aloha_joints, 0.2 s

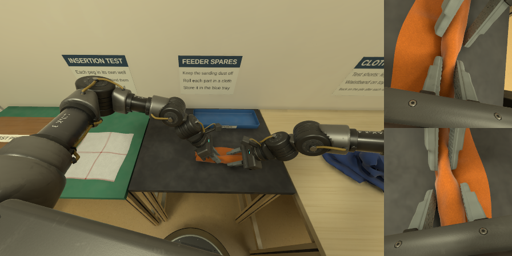R joints 89 37 -116 116 -26 -5 56, 469 -80 31, 9 64 -76, 96 16 24, 38. L joints 83 22 -104 106 -38 -3 91, 462 -26 30, -2 -62 -78, -98 -16 15, 18. Torso joints 679. Camera 127 16 574, 66 14 -74, 21 -98 0
[1.449, 0.386, -1.808, 1.858, -0.665, -0.060, 1.591, 0.17, 1.552, 0.653, -2.018, 2.017, -0.457, -0.086, 0.972, 0.34, 0.679]

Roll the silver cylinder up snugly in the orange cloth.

[1.395, 0.367, -1.758, 1.617, -0.704, 0.373, 1.653, 0.11, 1.386, 0.757, -1.997, 2.162, -0.188, -0.452, 0.521, 0.34, 0.679]
